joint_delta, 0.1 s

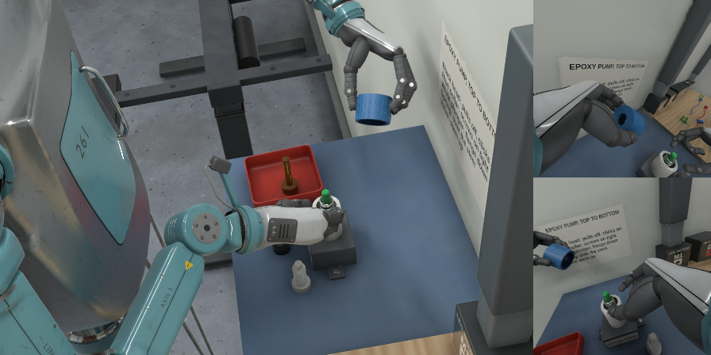R joints 8 22 -55 117 -27 -57 119, 398 -6 131, 40 70 -59, 87 -50 0, 20, tips 15 22 125, 15 71 125, 7 43 73. L joints 59 45 -73 79 127 -37 -3, 510 116 211, -28 -77 -57, -94 35 0, 45, tips 14 -16 124, 22 -76 126, 4 -76 125. Torso joints 526. Camera 337 -719 955, -1 70 -72, 98 -12 -13

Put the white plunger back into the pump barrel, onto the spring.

R466585507555513532512501t500500500i500501500m500500501 L501500500501500500501485t501478496i499513497m500507499
